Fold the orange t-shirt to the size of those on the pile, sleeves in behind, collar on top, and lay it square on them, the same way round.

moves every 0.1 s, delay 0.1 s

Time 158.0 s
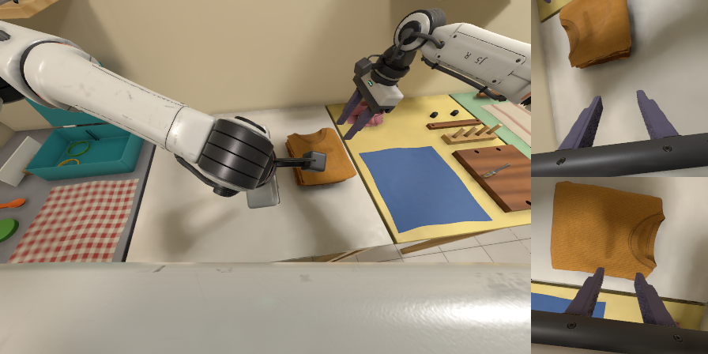C557 R559597357486599505483492598052e606532286 L501590310517586549515547413059e419517300 E500557

R497512509495501496500
R497516507498501497500
R498520505
R499521504500500500500
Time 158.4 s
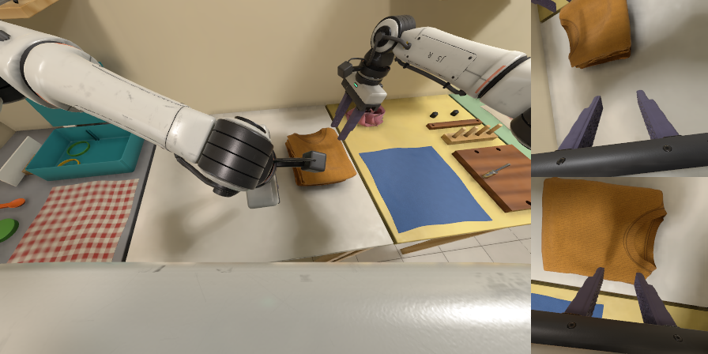C557 R557603360491600499484500599052e595533293 L501590310517586549515547413059e419517300 E500557

R499520502
R499517501
R500514500
R501511500500500500497
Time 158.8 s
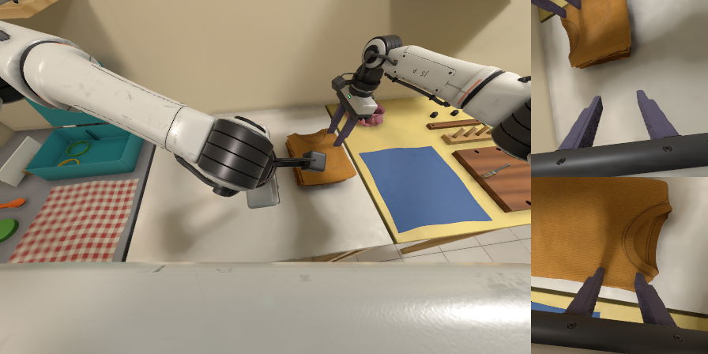C557 R557611361491600498483500599052e593537294 L501590310517586549515547413059e419517300 E500557

R500509500
R500507500
R500505500500500500496
R500504500
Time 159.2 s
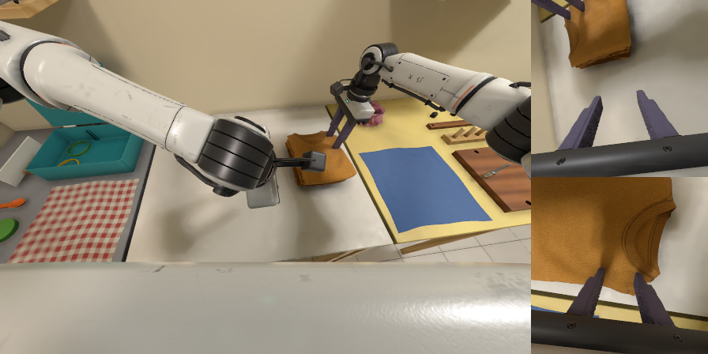C557 R557614361491600498484500599048e593539294 L501590310517586549515547413059e419517300 E500557

R500504500
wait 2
R500504500500500500503
R500503500 L500500501500500500503
L498500501
R500500500 L496500502500500500508
R500496500 L493500502
R500491499500500500497 L490499503500500500509e489494496
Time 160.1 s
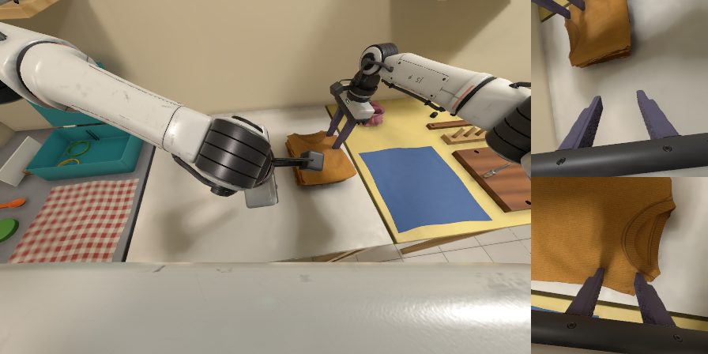C557 R557614361491600498483500599051e593539294 L500590310517586549515547413065e418517299 E500557

R500485500 L487498504e484496495
R501479500500500500506 L484498504500500501508e482500495
R501474498 L483499504e481500494
R503469495500500500521 L483499505500500500508e480498492
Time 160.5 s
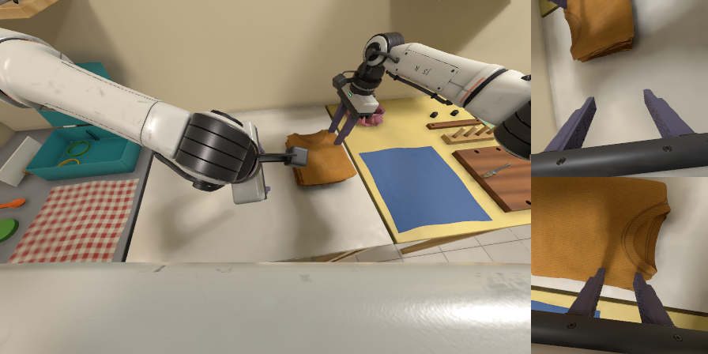C557 R557608361491600498483500599048e594536294 L494589311517586549514547413082e412517297 E500557

R505467491 L483499505
R507467488501500501513 L483499505500500500509
R508472487504500503500 L484499505
R510476484506500504512 L484499505500500500508
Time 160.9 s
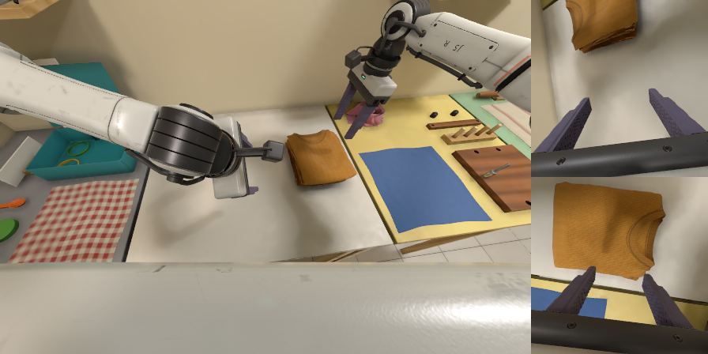C557 R559594357491600500483499599082e599530291 L487589314517586549514547413099e403516293 E500557

R512477480506499504500e532492473 L483498504
R513478477506499505513e531492471 L483498504500500500508
R514480474506500505500 L483499505
R517483471506500505512 L483499505500500501507
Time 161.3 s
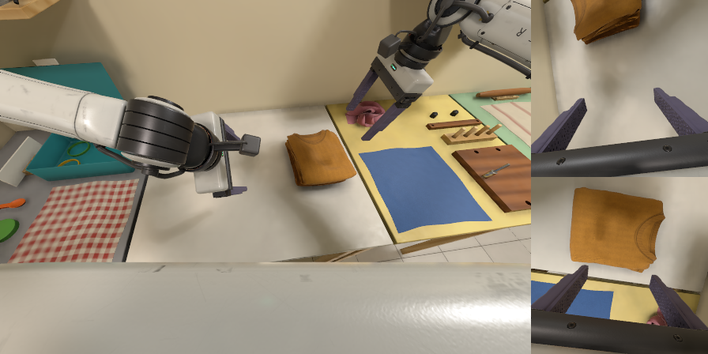C557 R564583349484598510483488598107e614526279 L479588316517586549514547413115e394517288 E500557

R518485470505499505500 L484499504
R517489471504499504507 L486499503500500500505
R513492475504500503500 L489499503
R510495481503500502500 L492500503
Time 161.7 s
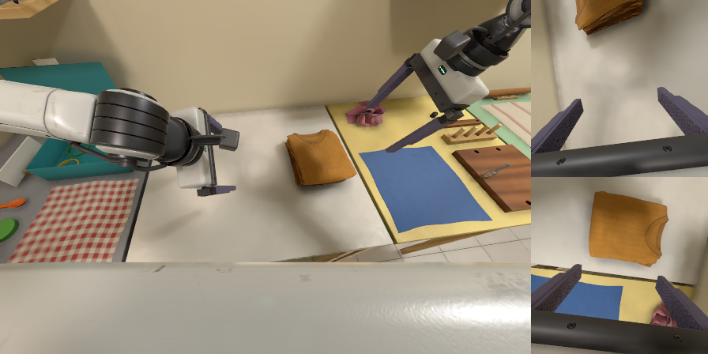C557 R572576336478596519484477596126e626527261 L472587318517586549514547413127e386517283 E500557

R507498488 L495500502
R504499494500499501500 L497500501
hold
hold
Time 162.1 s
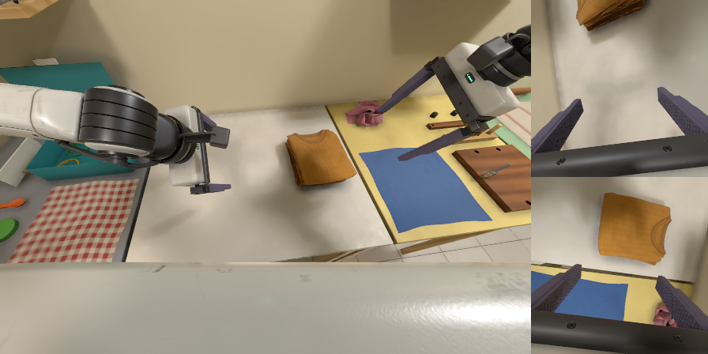C557 R575575330475594522484474595126e630527252 L469587318517586549514547413127e384518281 E500557

hold
hold
hold
hold
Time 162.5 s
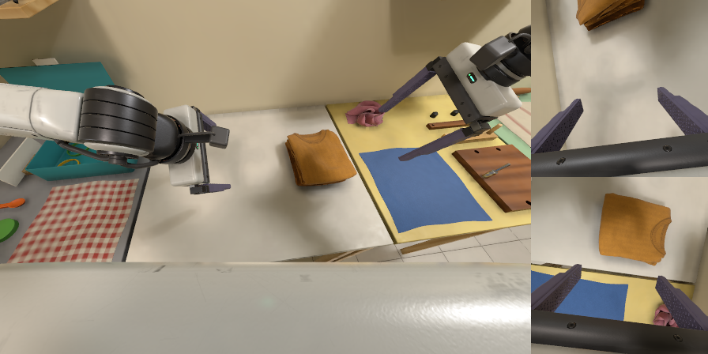C557 R575575330475594521484474595126e630527252 L469587318517586549514547413127e384518281 E500557

hold
hold
hold
hold
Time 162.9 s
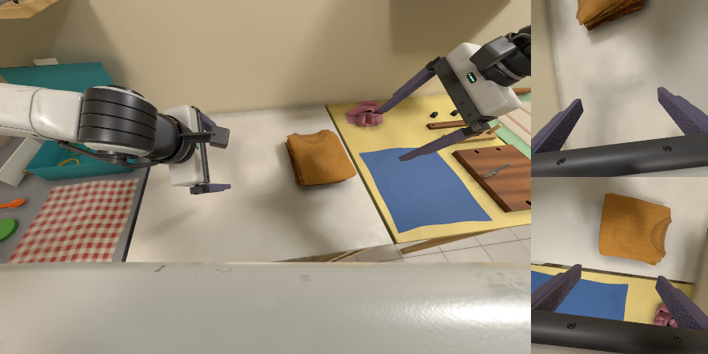C557 R575575330475594521484474595126e630527253 L469587318517586549514547413127e384518281 E500557

hold
hold
hold
hold
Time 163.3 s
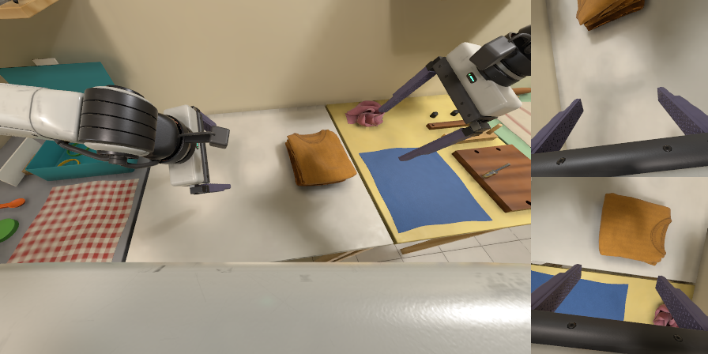C557 R575575330475594521484474595126e630527253 L469587318517586549514547413127e384518281 E500557

done
